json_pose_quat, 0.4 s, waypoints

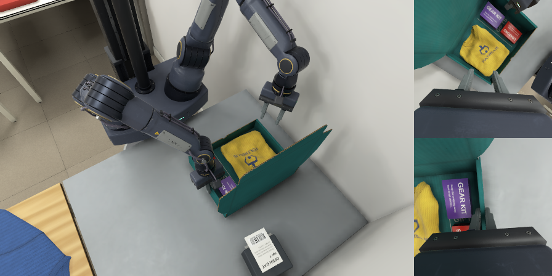R 506 9 54, 26 1 -97, 1 -100 0, 10. L 454 278 249, 9 -18 -98, -86 -52 2, 43. Base. Camera 781 -181 985, -43 27 -86, 52 85 0
{"right": {"position": [0.506, 0.009, 0.054], "rotation": [0.002, -0.991, -0.004, -0.131], "gripper": 0.010}, "left": {"position": [0.454, 0.278, 0.249], "rotation": [0.055, 0.867, -0.488, 0.082], "gripper": 0.043}, "base": [0.000, 0.000, 0.000]}

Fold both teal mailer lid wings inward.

{"right": {"position": [0.506, -0.033, 0.055], "rotation": [0.001, -0.991, -0.004, -0.131], "gripper": 0.007}, "left": {"position": [0.467, 0.271, 0.275], "rotation": [0.082, 0.822, -0.551, 0.118]}}
